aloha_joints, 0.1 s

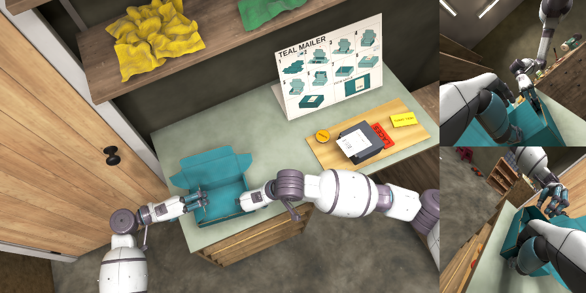R joints 72 27 -63 106 57 -64 -22, 653 101 28, 25 -2 -97, 11 99 1, 4, tips 21 51 152, 29 74 154, 6 77 153. L joints 54 53 -30 84 137 -74 -91, 686 288 120, 15 -67 -73, 5 74 -67, 60, tips 19 -13 153, 29 -93 155, 6 -93 155. Torso joints 485. Base. Camera 335 148 1200, 44 0 -90, -29 -95 -15
[0.949, 0.930, -0.520, 1.461, 2.392, -1.288, -1.588, 0.51, 0.019, -0.013, 0.153, 0.029, -0.093, 0.155, 0.006, -0.093, 0.155, 1.260, 0.463, -1.101, 1.842, 0.988, -1.122, -0.390, 0.03, 0.021, 0.051, 0.152, 0.029, 0.074, 0.154, 0.006, 0.077, 0.153, 0.485, 0.000, 0.000, 0.000]

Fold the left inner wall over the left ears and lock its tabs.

[0.947, 0.911, -0.521, 1.451, 2.393, -1.285, -1.599, 0.38, 0.022, -0.024, 0.153, 0.029, -0.093, 0.155, 0.006, -0.093, 0.155, 1.255, 0.459, -1.109, 1.825, 0.986, -1.118, -0.399, 0.00, 0.025, 0.074, 0.142, 0.029, 0.060, 0.148, 0.007, 0.069, 0.151, 0.484, 0.000, 0.000, 0.000]
